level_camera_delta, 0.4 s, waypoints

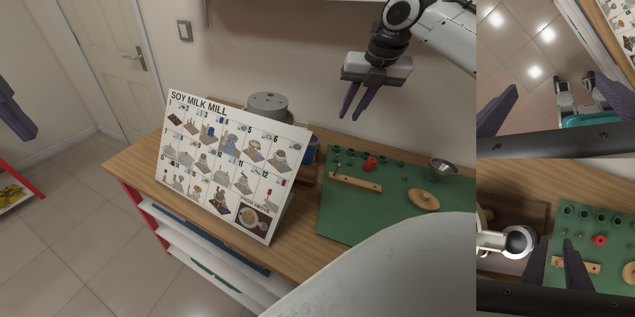R 325 282 493, 8 97 24, 94 0 -34, 24. L -300 118 143, 0 100 0, 87 0 50, 128. Base. Head -30 43. Camera 491, 0 68 73, 100 0 0

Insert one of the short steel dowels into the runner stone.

R569590488508518496500 L500500500500500500500 B500500500
